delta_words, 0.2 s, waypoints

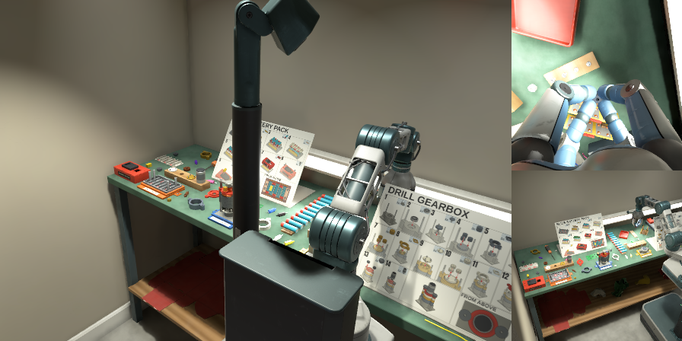R 488 712 1251, 0 100 1, 95 0 -32, 11, tips 0 -14 158, 15 0 158, 0 16 158, -15 0 158. Base. Camera 791, 1 41 91, 100 -1 0

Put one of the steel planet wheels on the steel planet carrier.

R left 37 up 10 near 2 ccw 8 close 11t500500500i498500499m500498499r503500499 B500500500
